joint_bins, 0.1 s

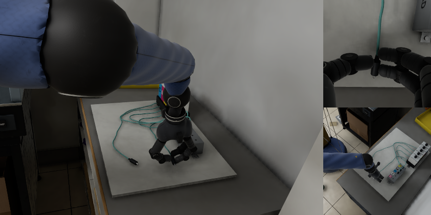R joints 88 18 -108 76 -59 3 146, 914 15 52, 11 19 -97, 99 4 12, 5, tips 0 -16 158, 15 10 160, -15 13 160. Torso joints 811. Base. Camera 598 -711 620, 31 85 -44, 95 -31 7

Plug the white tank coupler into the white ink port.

126 134 133 134 137 125 133 0 128 128 128 128 128 128 128 128 128 128 128 128 128
